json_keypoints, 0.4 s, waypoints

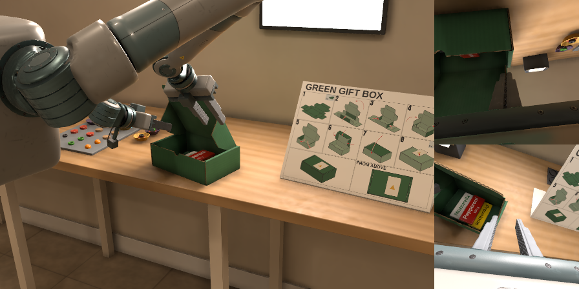R 594 -81 204, 63 8 -77, 29 -95 14, 42. L 622 158 121, 90 7 -43, -10 99 -3, 2. Base. Camera -304 -971 633, 66 65 -37, 69 -72 -3
{"right": {"points": [518.1, -90.8, 296.5, 585.3, -51.8, 200.0, 603.1, -110.7, 208.5]}, "left": {"points": [514.4, 148.8, 172.3, 621.3, 168.7, 120.3, 623.5, 146.7, 121.0]}, "base": [0.0, 0.0, 0.000]}

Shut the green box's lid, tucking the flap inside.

{"right": {"points": [563.9, -118.3, 342.9, 594.7, -82.2, 227.6, 644.0, -124.9, 247.6]}, "left": {"points": [514.5, 147.6, 171.8, 621.5, 168.5, 120.4, 623.8, 145.7, 121.0]}, "base": [-0.2, 0.1, 0.000]}
